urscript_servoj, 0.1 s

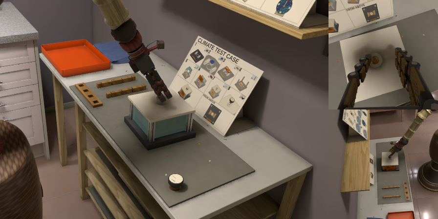R joints -22 28 15 103 -73 18 -77, 689 172 196, 51 -12 -85, -23 -97 0, 57. Torso joints 298. Camera 86 -856 836, 44 73 -52, 88 -47 7
servoj([-0.3767, 0.4940, 0.2679, 1.8048, -1.2674, 0.3220, -1.3526])
rq_move(146)
set_torso([0.298])

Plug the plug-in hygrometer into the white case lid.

servoj([-0.2768, 0.4712, 0.2286, 1.8979, -1.2629, 0.1935, -1.5599])
rq_move(121)
